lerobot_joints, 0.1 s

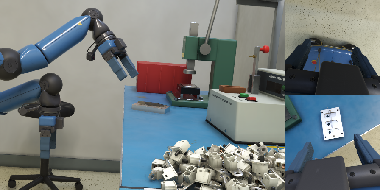R joints -33 53 73 -32 -99 42, 708 53 870, 59 -25 -77, -38 -93 0, 94. L joints -24 11 103 0 -114 24, 458 51 596, 0 0 -100, 0 -100 0, 94. Torso joints 407. Camera 693 -1165 991, 6 99 -15, 100 -4 8
{"right_j1.pos": -33.1, "right_j2.pos": 53.5, "right_j3.pos": 72.6, "right_j4.pos": -32.5, "right_j5.pos": -99.0, "right_j6.pos": 42.3, "right_grip.pos": 100, "left_j1.pos": -23.5, "left_j2.pos": 11.4, "left_j3.pos": 102.9, "left_j4.pos": 0.0, "left_j5.pos": -114.3, "left_j6.pos": 23.5, "left_grip.pos": 100, "t1.pos": 406.5}

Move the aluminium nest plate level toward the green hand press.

{"right_j1.pos": -33.2, "right_j2.pos": 53.5, "right_j3.pos": 72.7, "right_j4.pos": -32.6, "right_j5.pos": -99.3, "right_j6.pos": 42.3, "right_grip.pos": 100, "left_j1.pos": -23.5, "left_j2.pos": 11.4, "left_j3.pos": 102.9, "left_j4.pos": 0.0, "left_j5.pos": -114.3, "left_j6.pos": 23.5, "left_grip.pos": 100, "t1.pos": 406.5}
